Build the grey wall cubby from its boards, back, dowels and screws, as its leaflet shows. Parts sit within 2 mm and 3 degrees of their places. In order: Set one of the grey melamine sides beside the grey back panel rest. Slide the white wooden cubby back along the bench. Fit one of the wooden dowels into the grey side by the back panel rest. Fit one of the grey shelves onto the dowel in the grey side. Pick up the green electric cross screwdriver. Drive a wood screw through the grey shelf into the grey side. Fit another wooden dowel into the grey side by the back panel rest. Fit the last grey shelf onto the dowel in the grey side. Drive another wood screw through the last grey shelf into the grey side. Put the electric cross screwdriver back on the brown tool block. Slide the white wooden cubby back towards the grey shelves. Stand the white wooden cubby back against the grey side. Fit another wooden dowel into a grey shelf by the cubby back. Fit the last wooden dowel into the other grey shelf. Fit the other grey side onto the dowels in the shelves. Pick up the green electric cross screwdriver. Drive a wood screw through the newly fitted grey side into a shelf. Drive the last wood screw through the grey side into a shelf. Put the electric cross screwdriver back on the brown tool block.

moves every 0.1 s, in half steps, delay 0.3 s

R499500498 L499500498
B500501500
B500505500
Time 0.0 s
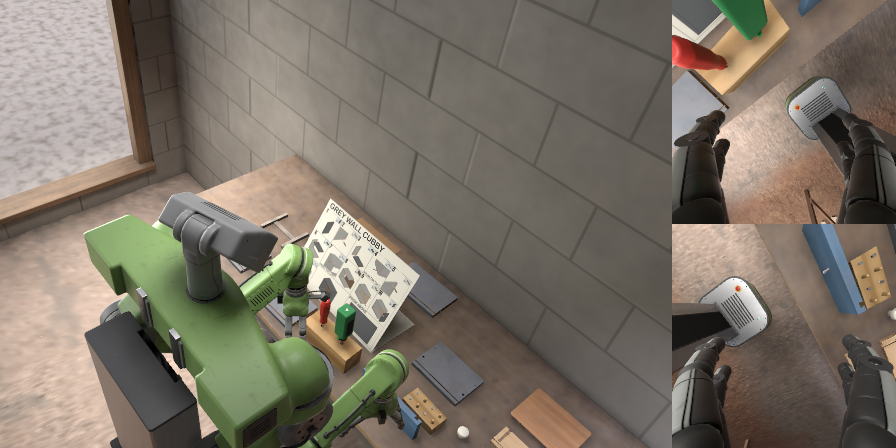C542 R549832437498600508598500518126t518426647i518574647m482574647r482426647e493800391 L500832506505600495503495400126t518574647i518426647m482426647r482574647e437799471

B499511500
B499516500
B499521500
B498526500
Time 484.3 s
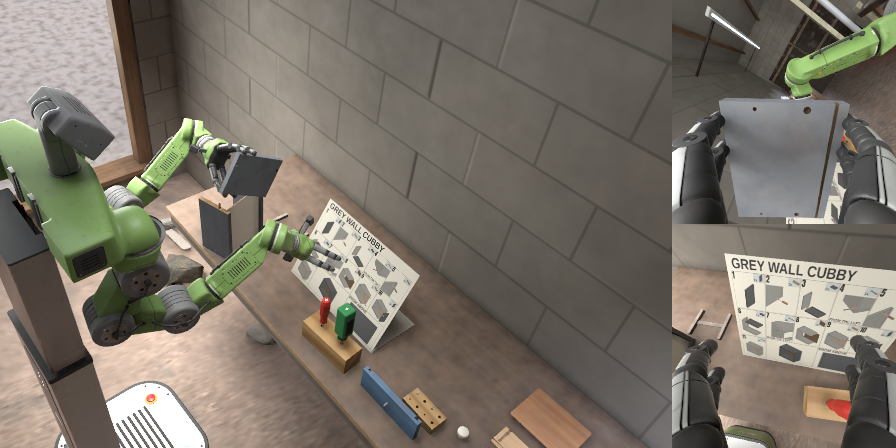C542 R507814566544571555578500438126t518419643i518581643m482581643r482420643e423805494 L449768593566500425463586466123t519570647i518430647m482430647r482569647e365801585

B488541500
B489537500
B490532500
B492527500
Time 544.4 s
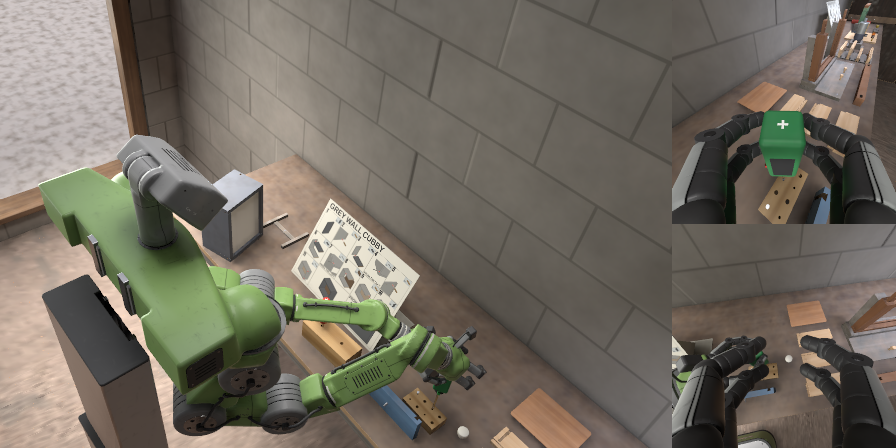C542 R600787451560571537552500415037t518473647i518526647m482527647r482474647e495777415 L601825474584546472467502405035t518524646i518473646m482474646r482525646e473779488

hold
hold
hold
hold
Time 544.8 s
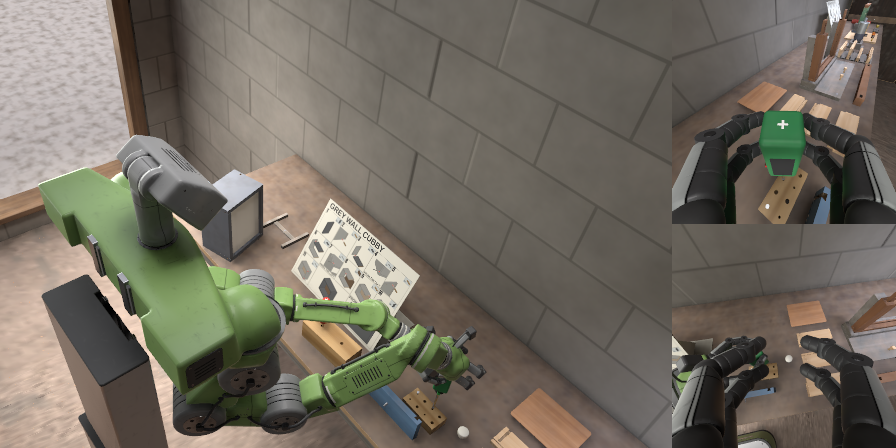C542 R600787451560571537552500415037t518473647i518526647m482527647r482474647e495777415 L601825474584546472467502405035t518524646i518473646m482474646r482525646e473779488

hold
hold
hold
hold
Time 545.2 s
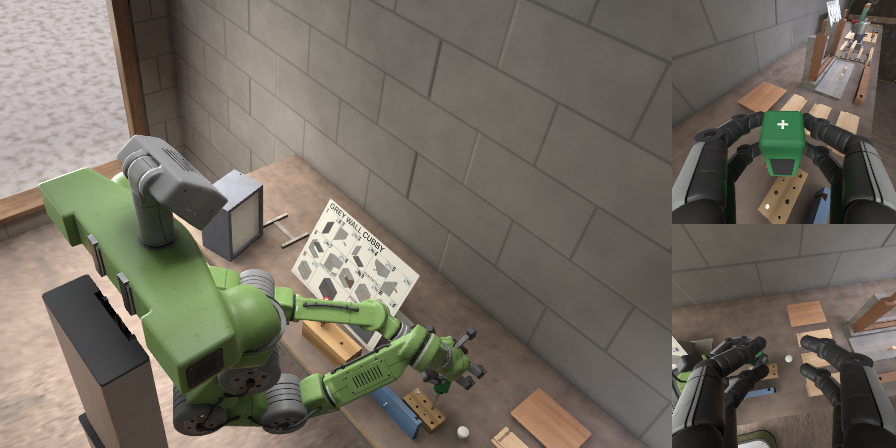C542 R600787451560571537552500415037t518473647i518526647m482527647r482474647e495777415 L601825474584546472467502405035t518524646i518473646m482474646r482525646e473779488

hold
L494484500
L494462500
L497442500
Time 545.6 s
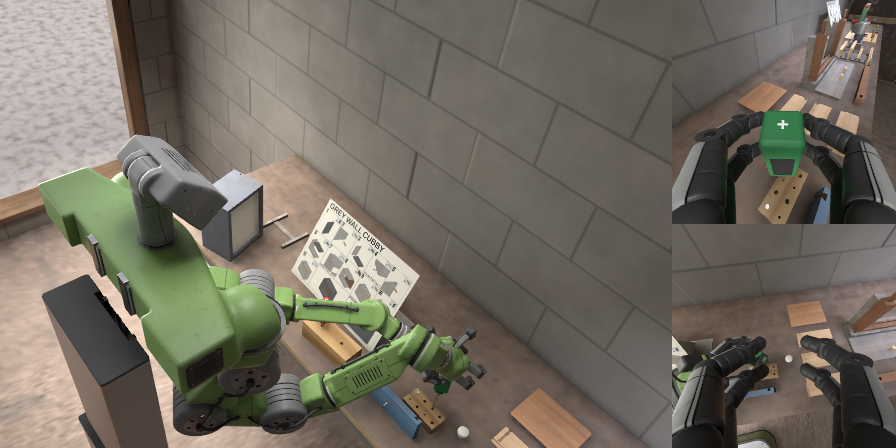C542 R600787451560571537552500415037t518473647i518526647m482527647r482474647e495777415 L601825474584546472467502405035t518524646i518473646m482474646r482525646e473779488

L494440500
L493442499
L496444499
L497466500
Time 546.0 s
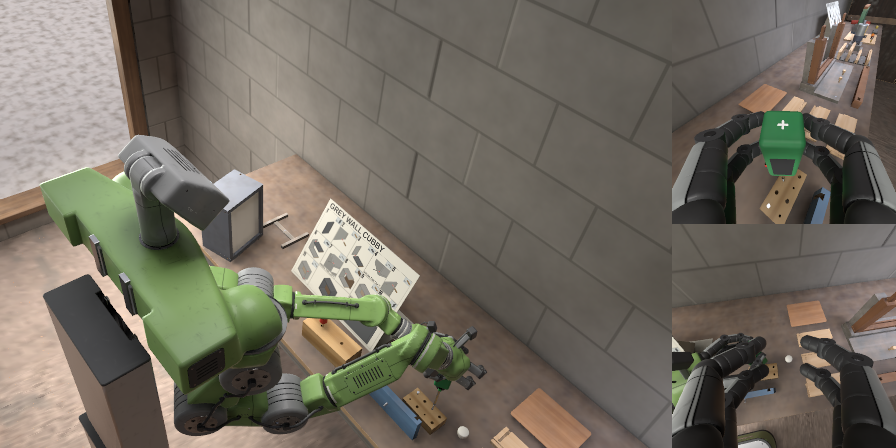C542 R601787451560571537552500415037t518473647i518526647m482527647r482474647e495777415 L601819474584547472467502406035t518524646i518474646m482474646r482525646e472777488

L497486500
hold
hold
hold
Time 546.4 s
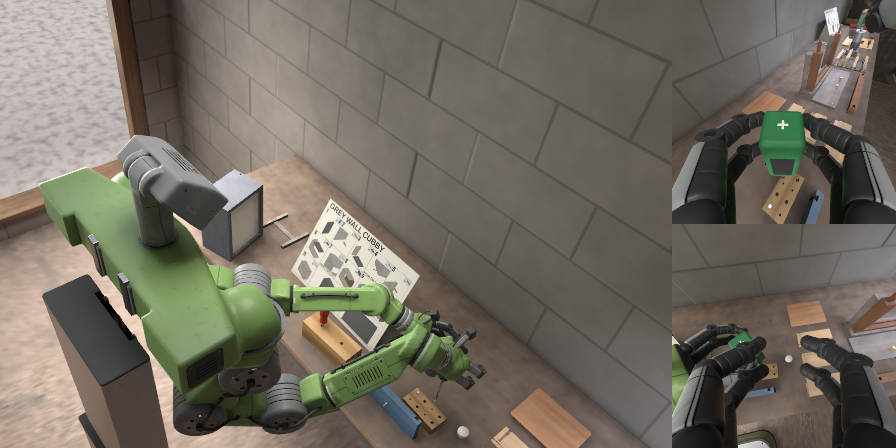C542 R600787451560571537552500415037t518473647i518526647m482527647r482474647e495777415 L601809474584547472467502406035t518524646i518474646m482474646r482525646e471774488

hold
hold
L463480539500492500500
L430464580500482500500
L411456603500478497500
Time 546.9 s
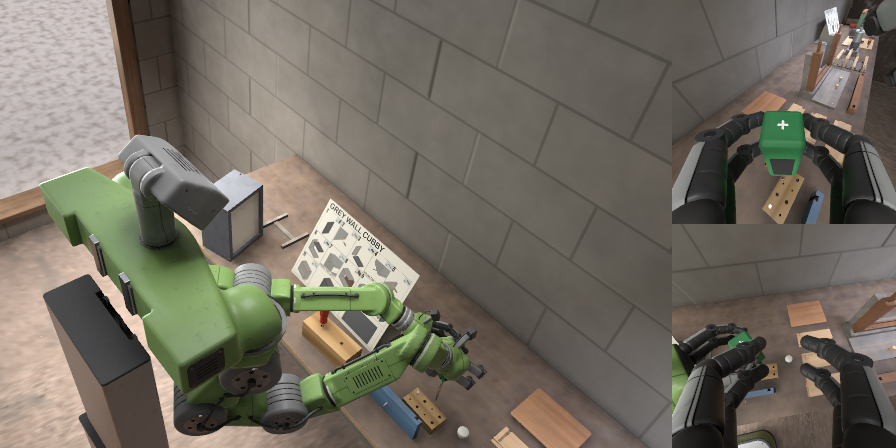C542 R600787451560571537552500415037t518473647i518526647m482527647r482474647e495777415 L601809474584547472467502406035t518524646i518474646m482474646r482525646e471774488

L405452609500480497500t501464482i499551468m499551467r499451470
L400450615498480499500
L401450620498480499500
Re502498501 L402450622498482499500e432518518
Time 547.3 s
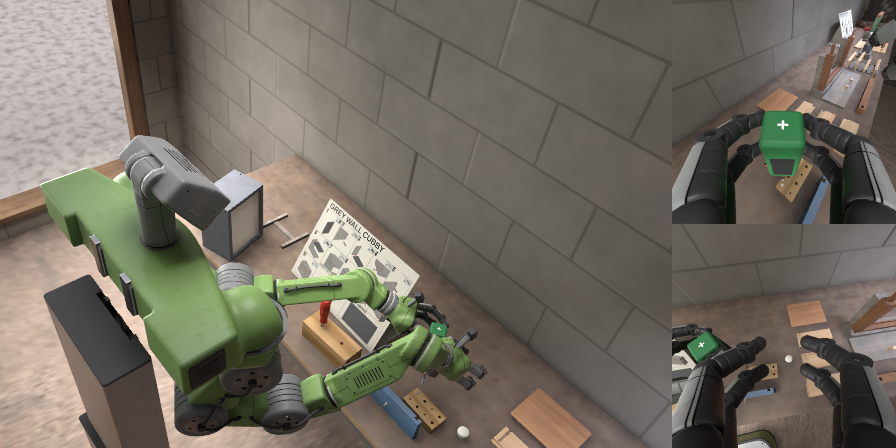C542 R601787451560571537552500415037t518473647i518526647m482527647r482474647e495777414 L589804488587546481477502403035t518524646i518474646m482474646r482525646e457777491

Re499498502 L402450622498486499500e445528518
L405452616498488499500e454518516
Re502500501 L411456608498490499500e469512518
L418460601498492499500
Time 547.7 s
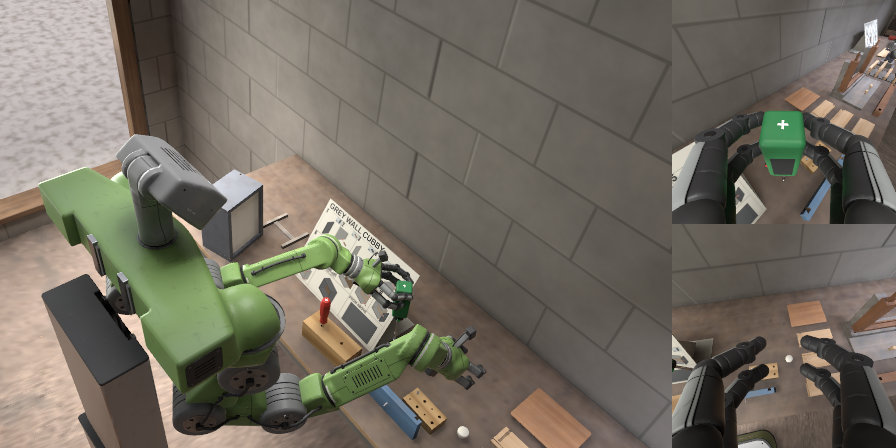C542 R600787451560571537552500415037t518473647i518526647m482527647r482474647e495777415 L568793514589545493491501400035t519524646i518473646m482474646r482525646e440779494

L426464592498494499500e484500521
Re503502500 L431468586498492499500e490506523
L436468580498488499500
L441472574499484502500
